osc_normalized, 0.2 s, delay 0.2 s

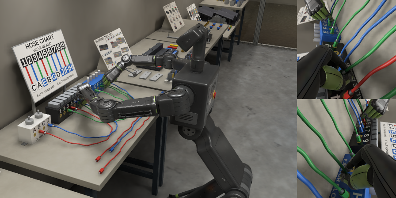R 671 -302 896, 56 3 -83, 0 100 4, 0, tips 15 40 124, 17 51 125, 7 43 67, -10 40 60, -21 39 54. L 669 7 896, 55 -4 -83, 0 100 -4, 0, tips 18 -42 123, 17 -53 125, 6 -45 63, -10 -43 57, -22 -41 52. Base. Camera -299 1544 1804, 31 -85 -43, -93 -36 5

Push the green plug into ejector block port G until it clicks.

[-0.001, -0.003, 0.003, 0.000, 0.000, 0.000, 0.70, 0.007, -0.018, 0.004, 0.003, 0.004, -0.002, 0.000, -0.001, 0.010, 0.000, -0.001, 0.008, 0.000, 0.000, 0.000, -0.011, 0.002, 0.004, 0.000, 0.000, 0.000, 0.77, 0.000, 0.000, 0.000, 0.000, 0.000, 0.000, 0.000, 0.000, 0.000, 0.000, -0.004, 0.006, 0.003, -0.002, 0.015, 0.000, 0.000, 0.000]
